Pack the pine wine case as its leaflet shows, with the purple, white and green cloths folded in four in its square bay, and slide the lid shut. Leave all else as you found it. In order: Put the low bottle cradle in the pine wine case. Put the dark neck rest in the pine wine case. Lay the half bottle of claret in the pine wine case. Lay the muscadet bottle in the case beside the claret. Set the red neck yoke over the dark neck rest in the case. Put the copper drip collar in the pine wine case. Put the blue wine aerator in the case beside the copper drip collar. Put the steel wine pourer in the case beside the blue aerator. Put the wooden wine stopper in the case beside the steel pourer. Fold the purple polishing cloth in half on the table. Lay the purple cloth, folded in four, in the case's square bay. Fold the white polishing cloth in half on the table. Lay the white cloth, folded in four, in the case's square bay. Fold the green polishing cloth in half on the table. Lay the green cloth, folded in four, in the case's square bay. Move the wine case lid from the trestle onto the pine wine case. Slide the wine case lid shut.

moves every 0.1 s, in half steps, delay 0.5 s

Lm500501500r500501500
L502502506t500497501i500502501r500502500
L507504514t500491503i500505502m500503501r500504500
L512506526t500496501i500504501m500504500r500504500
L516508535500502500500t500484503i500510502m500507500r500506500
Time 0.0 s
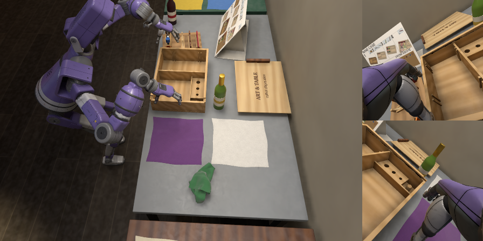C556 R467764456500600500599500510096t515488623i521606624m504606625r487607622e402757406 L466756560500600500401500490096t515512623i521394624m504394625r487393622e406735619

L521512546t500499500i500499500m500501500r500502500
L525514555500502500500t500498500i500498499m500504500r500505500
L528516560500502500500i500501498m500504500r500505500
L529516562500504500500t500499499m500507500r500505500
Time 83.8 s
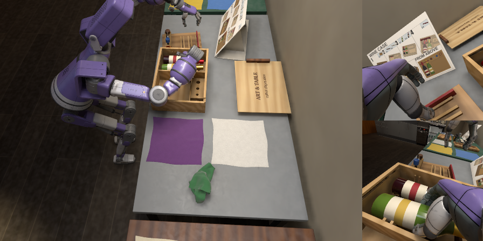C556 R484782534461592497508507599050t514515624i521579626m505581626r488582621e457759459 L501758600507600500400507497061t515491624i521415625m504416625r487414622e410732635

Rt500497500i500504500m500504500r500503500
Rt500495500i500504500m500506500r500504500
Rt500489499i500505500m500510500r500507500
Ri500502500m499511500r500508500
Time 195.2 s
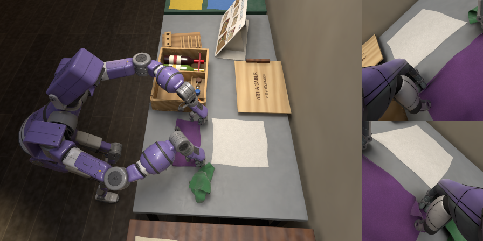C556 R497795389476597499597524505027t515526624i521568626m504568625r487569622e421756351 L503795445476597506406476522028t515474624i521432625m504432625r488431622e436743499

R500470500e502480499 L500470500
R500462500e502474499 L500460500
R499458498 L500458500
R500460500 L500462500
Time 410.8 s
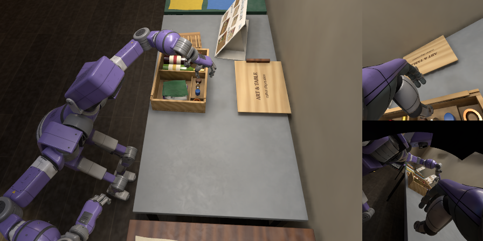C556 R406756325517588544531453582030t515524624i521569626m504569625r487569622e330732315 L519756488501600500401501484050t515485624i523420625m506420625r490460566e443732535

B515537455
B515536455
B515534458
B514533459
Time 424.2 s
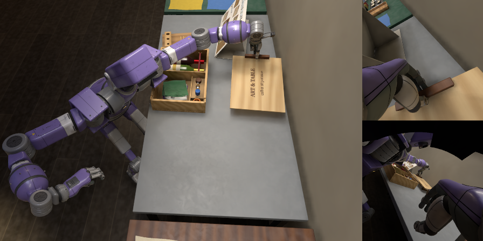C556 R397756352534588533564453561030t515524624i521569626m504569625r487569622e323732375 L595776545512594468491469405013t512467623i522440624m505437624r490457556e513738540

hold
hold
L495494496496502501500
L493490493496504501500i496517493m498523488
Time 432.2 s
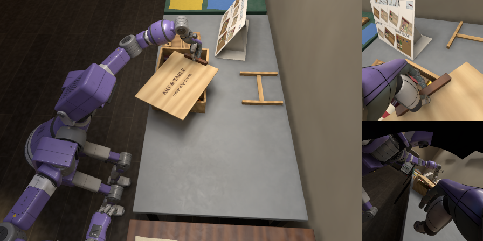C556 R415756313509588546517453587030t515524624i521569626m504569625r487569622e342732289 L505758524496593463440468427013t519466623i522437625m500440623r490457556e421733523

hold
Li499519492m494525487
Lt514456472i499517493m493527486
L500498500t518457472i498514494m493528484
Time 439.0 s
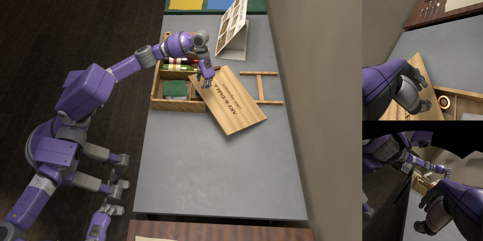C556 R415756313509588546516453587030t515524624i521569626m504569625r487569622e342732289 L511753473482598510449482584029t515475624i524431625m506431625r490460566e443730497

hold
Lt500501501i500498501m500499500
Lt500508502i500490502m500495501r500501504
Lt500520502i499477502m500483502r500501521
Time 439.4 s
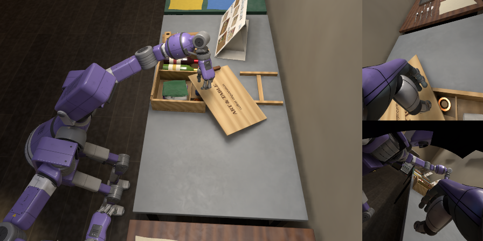C556 R415756313509588546517453587030t515524624i521569626m504569625r487569622e342732289 L511753472483598510453482587029t515475624i524431625m506431625r490460566e444729496

Lt500530500i498472500m499473502r498477548
Lt500529497i497476498m498469499r497442551
Li498484497r497439534
Lr500454509
Lm499496499r500481498
Lr500491498
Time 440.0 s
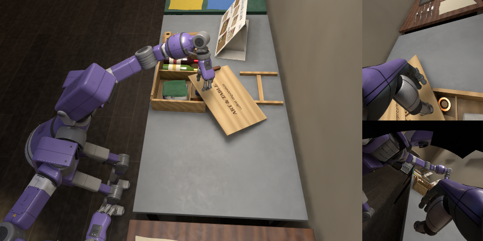C556 R415756313509588546516453587030t515524624i521569626m504569625r487569622e342732289 L511753472483598510453482587066t515494626i523410628m506416628r490461589e444729496

Lr500496499
B500501500
B501505500
B501511500
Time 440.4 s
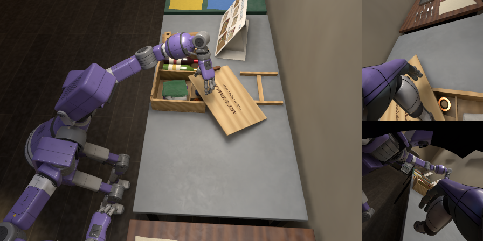C556 R415756313509588546516453587030t515524624i521569626m504569625r487569622e342732289 L511753472483598510453482587096t515512623i521395624m504394626r487397623e444729496

B502518500
B503524501
B503528501
B503531501
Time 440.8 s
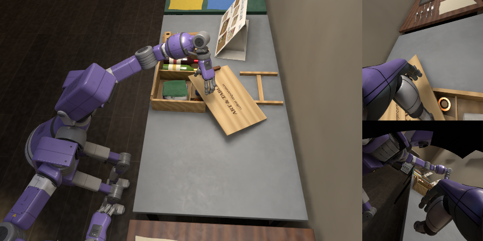C556 R415756313509588546516453587030t515524624i521569626m504569625r487569622e342732290 L511753473483598511453482587096t515512623i521394624m504394625r487393622e444729497

B504533500
B504534501
B504534501
B504533501
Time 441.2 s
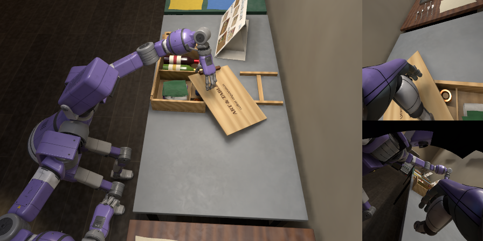C556 R418756323509588546516453587030t515524624i521569626m504569625r487569622e344732300 L513753483483598511453482586096t515512623i521394624m504394625r487393622e446729507

B504531500
B503527500
B502523500
B502517501
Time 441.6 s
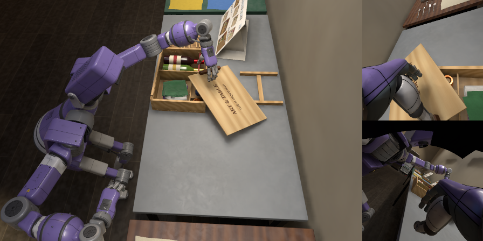C556 R422756340509588546516453587030t515524624i521569626m504569625r487569622e348732314 L516753500483598510453482586096t515512623i521394624m504394625r487393622e449729522

B501511501
hold
hold
hold
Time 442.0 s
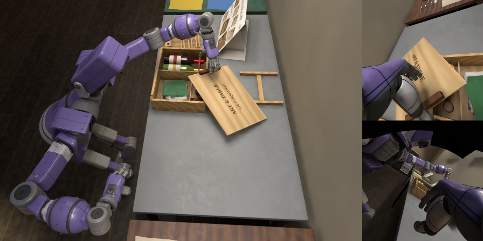C556 R424756351509588546516453587030t515524624i521569626m504569625r487569622e350732326 L519753512483598510453483586096t515512623i521394624m504394625r487393622e451729534

hold
hold
hold
hold
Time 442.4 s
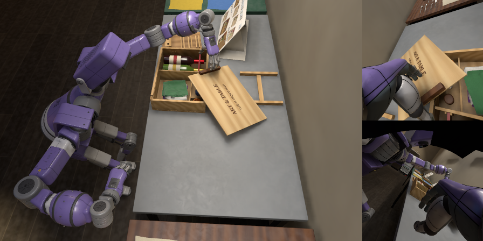C556 R424756353509588546516453587030t515524624i521569626m504569625r487569622e351732329 L519753513483598510453482586096t515512623i521394624m504394625r487393622e452729537

hold
hold
hold
hold
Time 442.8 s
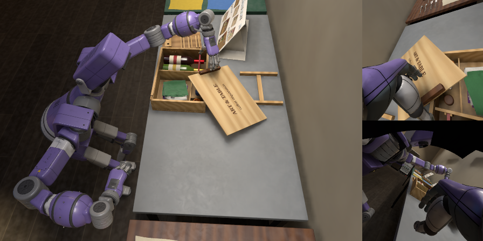C556 R425756353508588546516453587030t515524624i521569626m504569625r487569622e351732329 L519753513483598510453482586096t515512623i521394624m504394625r487393622e452729537

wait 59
L502502499t500498501i500502501m500502500r500502500
L503506501t500494502i500506502m500503500r500503500
L504510499499500503500m500505500r500505500
L504512499498500504500t500494501i500507501m500507500r500507500
L507516500t500496500i500505500m500510500r500510500
L509518499498498504500t500495500i500506500m500506500r500507500
L509518499498498504500t500491500i500509500m500509500r500509500
L509518499498500504500t500490500i500511500r500507500
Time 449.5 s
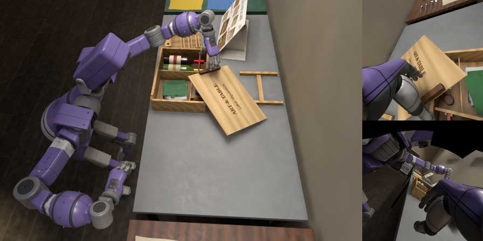C556 R425756353509588546516453587030t515524624i521569626m504569625r487569622e351732329 L519754513482598510453482586095t515508624i521399625m504397625r487396622e452730536

L510520501t500490500i500510500m500511500r500511500
L509518499499500503500t500491500i500510500m500512500r500512500
L507518500499498503500t500490500i500509500m500512500r500510500
L506520498t500491500i500504500m500505500r500505500
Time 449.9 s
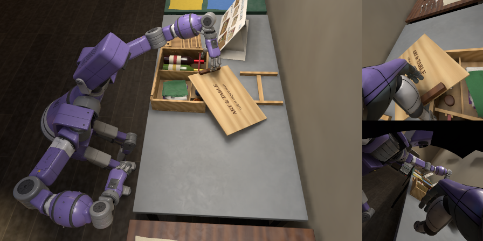C556 R425756353508588546516453587030t515524624i521569626m504569625r487569622e351732329 L521758513479597508453483586076t515499625i521409626m504408625r488408622e454730533

L506520501498500501500t500492500i500505500m500505500r500505500
L506520501t501492499i500507499m500504499r500504500
L502516499t500500499i500503500m500502500r500502500
L502514499t500497500i500503500m500502500r500502500
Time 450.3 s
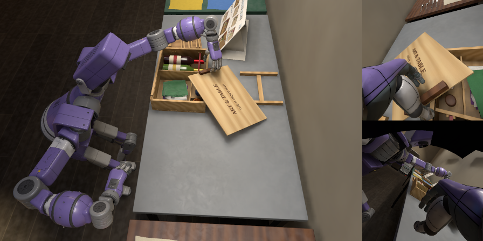C556 R425756353508588546516453587030t515524624i521569626m504569625r487569622e351732329 L523762513477597507453482586054t515489625i521420626m504420625r488420622e456731529

L503510501t500491498i500505499m500503499
L502508499t500499500i500501500m500502500
L500508500t500501500i500499500
L498508501t500504501m500500501r500501500
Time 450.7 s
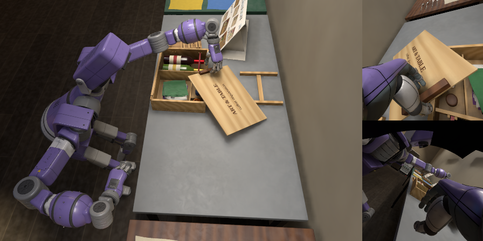C556 R425756353508588546516453587030t515524624i521569626m504569625r487569622e351732329 L524766513476597506453483586039t515480624i521427625m504425625r488425622e456733529

L498508501i500499500
L498510501i500501500r500501500
L500510500i500501500m500501500
L500508500
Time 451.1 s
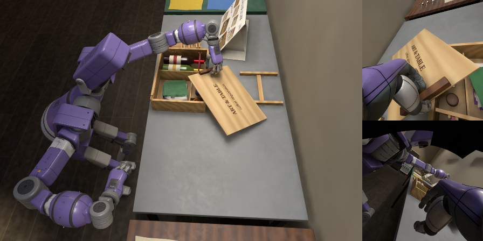C556 R425756353508588546516453587030t515524624i521569626m504569625r487569622e351732329 L524768513476597506453483586035t515478624i521428625m504427625r488426622e456734529

hold
Li500499500
hold
hold
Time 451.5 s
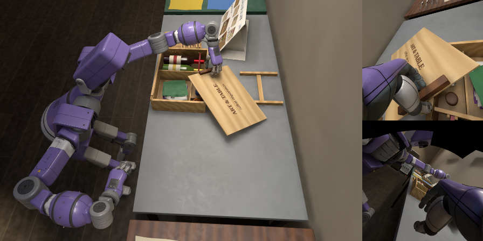C556 R425756353508588546516453587030t515524624i521569626m504569625r487569622e351732329 L524770513476597506453483586037t515479624i521428625m504427626r488427622e456736530

L498504501t500499500i500501500m500501500r500504500
L498506501t500494499i500502500m500502499r500506500
Lt501487498i500506499m500504499r500506500
Lt502480495i500511498m500506498
Lt502480494i500513497m500506498r500502500
L498504501t501484495i500511498m500506499r500503500
Li500508499m500505500r500503500
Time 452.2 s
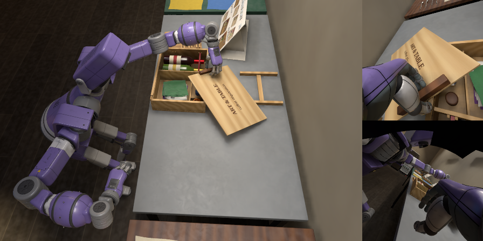C556 R424756353509588546516453587030t515524624i521569626m504569625r487569622e351732329 L524770513476597506453483586036t515479624i521428625m504428625r488429622e456736531

Lt501487496i500508498r500503500
Lt501485495i500509498m500504499r500503500
Lt501484495i500509498m500504499r500504500
Lr500503499
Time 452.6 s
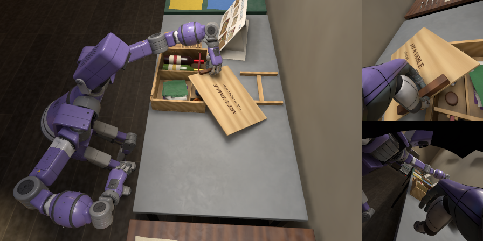C556 R424756353509588546516453587030t515524624i521569626m504569625r487569622e351732329 L524770513476597506452483586015t516465622i521436624m504435623r488434622e455736531

Lt502483494i500510497m501505499r500504499
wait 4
L496504501
L491502501
L488500503503498501500
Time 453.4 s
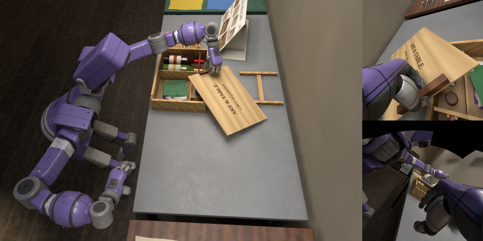C556 R425756353509588546516453587030t515524624i521569626m504569625r487569622e351732329 L524770513476597506453483586013t516466623i521438624m505438624r487438622e456736531

L484500506503496501500
L478498507
L475498509500496500500
L471496510502494499500
L464496512503494501500
L464496512503494501500t500483494i499512497m500506498e465504545
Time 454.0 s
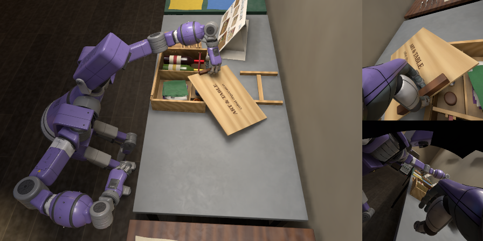C556 R425756353508588546516453587030t515524624i521569626m504569625r487569622e351732329 L522770513477597507452482586013t516466623i521438624m505437624r487438622e454737535

L464496512502494499500
L464498512503492498500
L464498512503492498500
L463500513502492496500
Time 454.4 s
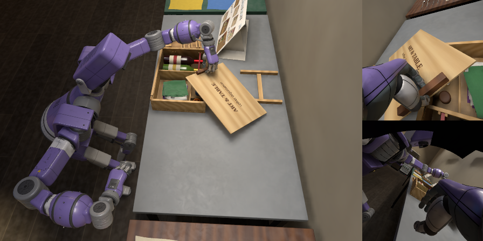C556 R425756353508588546516453587030t515524624i521569626m504569625r487569622e351732329 L516768515477597506448482583013t517465623i521437624m505437624r487439622e448740544

L464500512502492496500
L462502511502492496500
L462502511501492494500
L462502511501494494500t498483494
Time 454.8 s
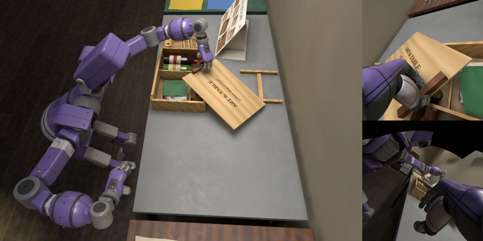C556 R425756353508588546516453587030t515524624i521569626m504569625r487569622e351732329 L510767516479598507443482580013t518464623i520436625m504438625r487439622e441741552

L463502510502494496500i501514496
L465502509501492494500
L464502507501492494500
L464502507501492494500
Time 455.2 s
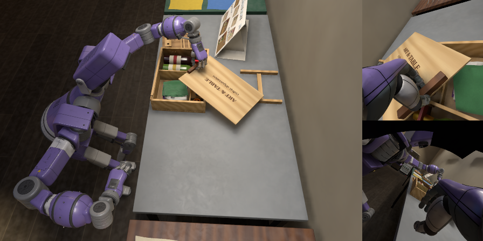C556 R425756353508588546516453587030t515524624i521569626m504569625r487569622e351732329 L503766518483598506437485576013t518465623i520436625m504438625r487440621e433742560

L466502506501492494500t497483493r500500501
L467502505501492494500
L466504503501490494500
L467504501501490494500r500502499
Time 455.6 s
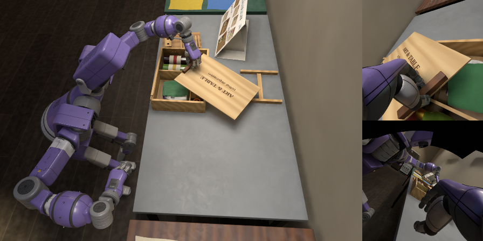C556 R425756353508588546516453587030t515524624i521569626m504569625r487569622e351732329 L496766520488599506432487572013t518465623i521437625m504438624r488440621e424742566

L468504499499492496500
L471504500499492496500
L471504500501490494500
L473504499502492496500
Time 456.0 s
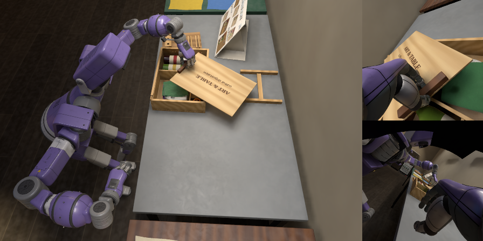C556 R425756353508588546516453587030t515524624i521569626m504569625r487569622e351732329 L489766521493600506427490567013t518465623i521437625m504438625r487439622e415742571

L477504498501494497500
L483504499501494497500
L484504501501494497500
L487502499
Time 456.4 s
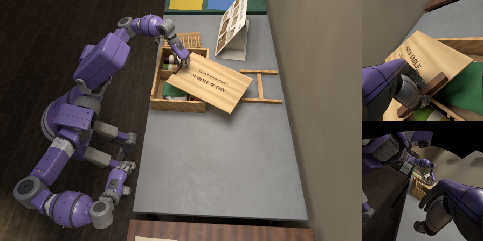C556 R425756353508588546516453587030t515524624i521569626m504569625r487569622e351732329 L482767521496600506421494561013t517465623i521437625m504438625r487440622e407740574

L491500501500498500500
L496500501t497482493r501501500
hold
L500500500500500500500
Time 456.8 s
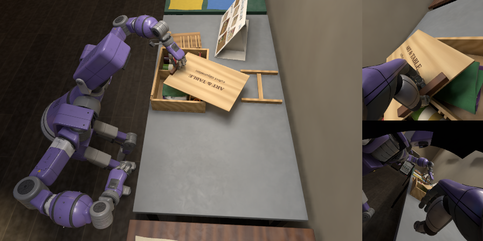C556 R425756353508588546516453587030t515524624i521569626m504569625r487569622e351732329 L478768521499600506418496557013t517466623i521438625m504438625r487439622e401739575

hold
hold
L498500497500498500500
L497500495500496500500
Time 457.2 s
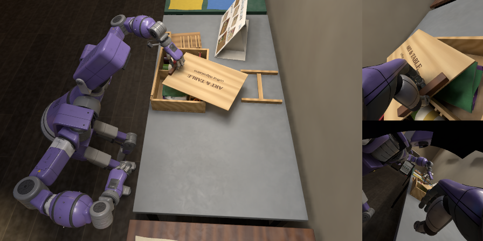C556 R425756353508588546516453587030t515524624i521569626m504569625r487569622e351732329 L476769521499600506417496556013t517466623i521438625m504438625r488439622e400739576

L496498493500496500500
L493498490500494500500
L492500484500490500500
L491500482501488502500
L489498481501488502500
L488498479500486500500
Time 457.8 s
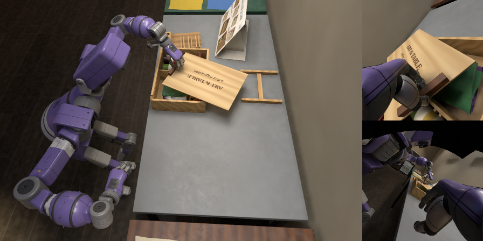C556 R425756353508588546516453587030t515524624i521569626m504569625r487569622e351732329 L476769520499600506416496553013t516466623i521438625m504438625r488439622e400739576

L486500476500484500500
L486500478501484502500
L487498477501484502500
L487498477501486502500
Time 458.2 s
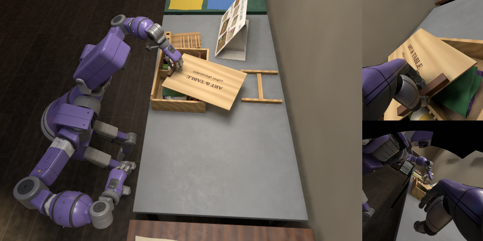C556 R425756353508588546516453587030t515524624i521569626m504569625r487569622e351732329 L474768517498600506411496546013t516466623i521438625m504438625r488439622e401739575

L487500477500486500500
L487500477500484500500t500481493i499510496m500506497
L487498477501484502500
L489498476501484502500e532496491
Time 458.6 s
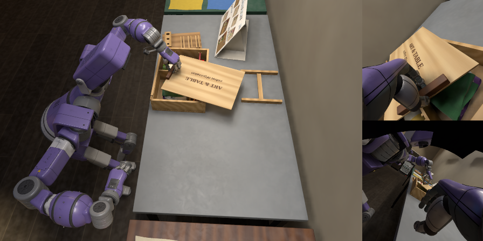C556 R425756353508588546516453587030t515524624i521569626m504569625r487569622e351732329 L471768512497600506407495536013t515466623i521439625m504438625r488438623e405740574

L493500476500484500500
L496500476500484500500
L497500473501484502500t502481492
L498498472500484500500
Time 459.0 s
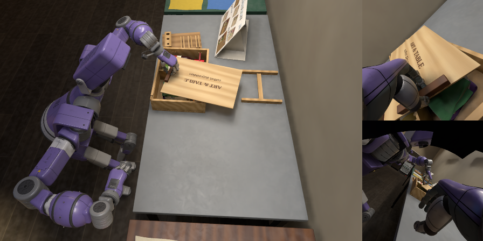C556 R424756353508588546516453587030t515524624i521569626m504569625r487569622e351732329 L468768507497600506403495525013t515466623i521439625m504438624r488438623e410740573

L498500472500484500500
L498500472500482500500
L499500474500482500500t503480493
L499500474500484500500
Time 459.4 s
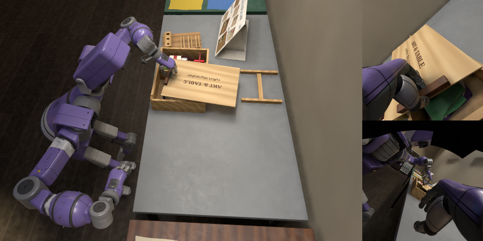C556 R425756353509588546516453587030t515524624i521569626m504569625r487569622e351732329 L466768502495600506401495513013t514466623i521439625m504438624r488437623e419740569

L500500471500484500500e542492470
L501500473500484500500e540488466
L499500474501484502500t504480493e537482468
L499500474501482502500e537484466
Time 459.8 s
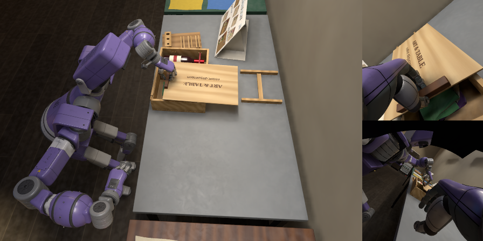C556 R425756353508588546516453587030t515524624i521569626m504569625r487569622e351732329 L466768495495600505400495499013t514467623i521439624m504438624r488437623e428740564

L498498472500482500500e536486464
L498500472500484500500t505479492e532482465
L499500474502484499500e530480466
L500498471502482499500e531476460
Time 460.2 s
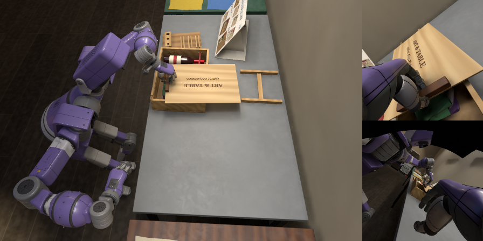C556 R425756353508588546516453587030t515524624i521569626m504569625r487569622e351732329 L466768489494600505401494488013t514467623i521440624m504438624r488437623e437738557

L499498469500484500500e527472461
L497500471500484500500e521468462
L496500469500484500500e520464458
L495498467500484500500t506479492i499509497e519466461
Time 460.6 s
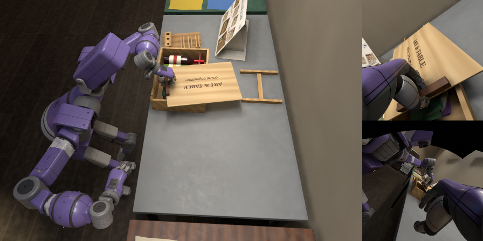C556 R425756353508588546516453587030t515524624i521569626m504569625r487569622e351732329 L466768484493600505403494477013t514467623i521440624m504438624r488436623e444734549

L495498467500484500500e518468455
L494500466500482500500e517466453
L494500466500482500500e511458452
L494498466500484500500e508458454
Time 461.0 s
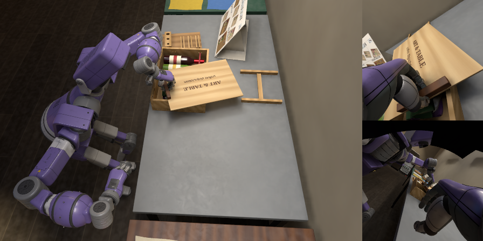C556 R425756353508588546516453587030t515524624i521569626m504569625r487569622e351732329 L465768478493600505406495465013t515467623i521440624m504438624r488437623e450727540

L492498467500484500500e505460453
L492498467500484500500e504464452
L493498468500486500500e502468456
L496498472500488500500e501474461
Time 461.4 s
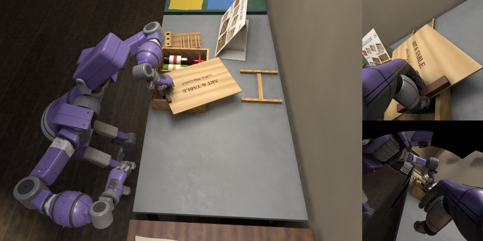C556 R425756353508588546516453587030t515524624i521569626m504569625r487569622e351732329 L464768470492600504411495454013t515467623i520439624m504438624r488437623e453720530

L496498479500488500500e499480467
L496498483500490500500e497480471
L497500485500494500500e496480479
L498498489500496500500e496484486
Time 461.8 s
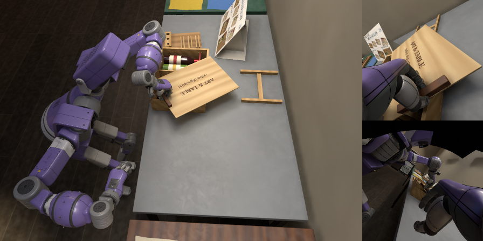C556 R425756353508588546516453587030t515524624i521569626m504569625r487569622e351732329 L463768463492600503417495444013t516466623i520439625m504438624r488437623e454712520

L499498496500496500500e497492492
hold
L500500500
hold
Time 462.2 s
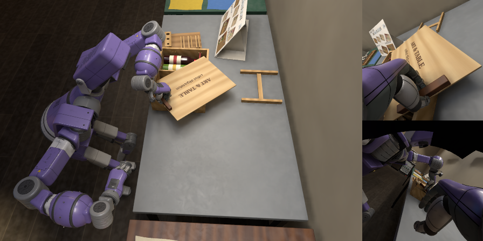C556 R425756353508588546516453587030t515524624i521569626m504569625r487569622e351732329 L462768458492600503422495438013t516466623i520439625m504438624r488437623e453707514

hold
hold
L500498500500498500500
L501500497500496500500
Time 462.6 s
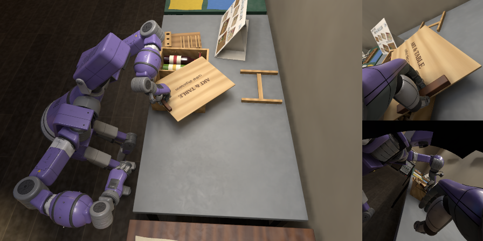C556 R425756353508588546516453587030t515524624i521569626m504569625r487569622e351732329 L462768457492600503423495437013t516466623i520439625m504438624r488437623e453706513

L499500496500494500500
L498500494502492499500
L499500491501490497500e499490484
L501502490499490498500e495484482
L499502488500488500500e495484482
L499502488500484500500e495486474
